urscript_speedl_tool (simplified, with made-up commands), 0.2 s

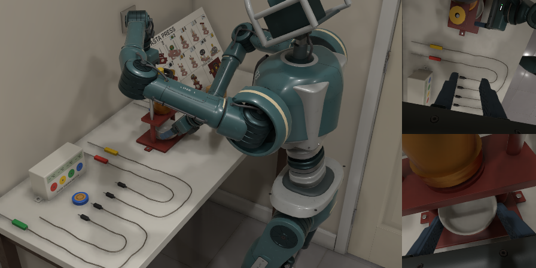R -111 1127 1642, -64 65 40, 53 0 85, 86. L -186 855 1506, 1 100 1, 85 0 -52, 36. Base. Camera 2021, 0 57 82, 100 0 0

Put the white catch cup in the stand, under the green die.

right: speedl(in_tool([0.026, 0.000, 0.046, 0.00, 0.00, 0.00]), a=5)
right: rq_move(69)
left: speedl(in_tool([0.000, 0.000, 0.000, 0.00, 0.00, 0.00]), a=5)
left: rq_move(172)
set_base([0.000, 0.000, 0.00])
